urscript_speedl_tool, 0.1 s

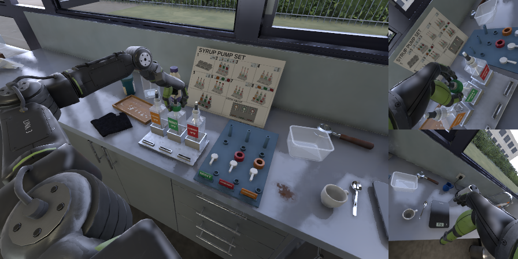R 492 206 208, 0 100 0, 74 0 67, 96, tips 15 -12 123, 21 106 124, 4 106 125, -13 107 122, -28 104 102. L -70 406 607, -1 100 0, -83 0 -55, 36, tips 21 -21 124, 25 -73 125, 5 -71 125, -10 -43 56, -22 -42 51. Base. Head 48 41. Camera 577, 0 66 75, 100 0 0

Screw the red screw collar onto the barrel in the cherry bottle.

speedl(in_tool([0.000, 0.000, 0.000, 0.00, 0.00, 0.00]), a=5) # right
rq_move(0) # right
set_thumb([0.000, 0.000, 0.000]) # right
set_index([0.000, 0.000, 0.000]) # right
set_middle([0.000, 0.000, 0.000]) # right
set_ring([0.000, 0.000, 0.000]) # right
set_little([0.000, 0.000, 0.000]) # right
speedl(in_tool([-0.001, 0.000, -0.099, 0.00, 0.00, 0.00]), a=5) # left
rq_move(141) # left
set_thumb([-0.012, -0.005, 0.000]) # left
set_index([-0.010, 0.005, 0.000]) # left
set_middle([0.010, -0.004, 0.000]) # left
set_ring([0.000, 0.010, 0.040]) # left
set_little([0.000, 0.010, 0.030]) # left
set_base([0.000, 0.000, 0.00])
set_head([0.00, 0.00])
